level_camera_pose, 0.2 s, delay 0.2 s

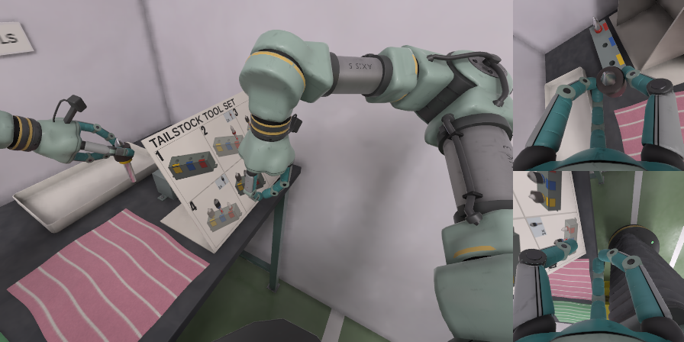R 11 308 342, -6 99 16, 39 17 -91, 24, tips 0 -43 146, 7 4 147, -8 4 147. L -342 286 474, 41 59 70, 87 -5 -48, 27, tips 0 47 150, 9 -4 148, -6 -5 147. Base. Camera 488, 0 60 80, 100 0 0
R503577336494599516539517409024t500500500i500500500m500500500 L415572369541559570587495452027t500500500i500500500m500500500 B500500500

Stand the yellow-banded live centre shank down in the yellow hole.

R503577336494599516539517409023t500500501i499500499m501501500 L425572383548558566583495444012t500486498i499509497m503509496
